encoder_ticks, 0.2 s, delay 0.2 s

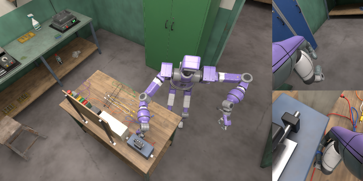R joints 87 36 -53 58 48 -97 135, 617 -346 851, 31 30 -90, -44 -79 -42, 0, tips 16 36 105, 19 56 107, 7 45 63, -10 43 55. L joints 86 97 -75 132 48 -51 82, 421 351 943, 10 -22 -97, -91 -42 0, 11, tips 17 -28 106, 18 -66 108, 7 -43 74, -10 -40 66. Torso joints 425. Base. Camera 1159 -169 2427, -56 -17 -81, -19 98 -8
3038,2459,1446,2709,2590,949,3589,0,16,36,105,19,56,107,7,45,63,-10,43,55,3025,3155,1196,3554,2596,1468,2983,11,17,-28,106,18,-66,108,7,-43,74,-10,-40,66,425,0,0,2048

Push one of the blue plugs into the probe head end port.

3038,2459,1447,2711,2589,947,3590,0,16,35,105,18,57,107,7,45,63,-10,43,55,3025,3154,1196,3553,2596,1468,2983,11,17,-28,107,18,-66,108,7,-44,73,-10,-40,66,425,0,0,2048
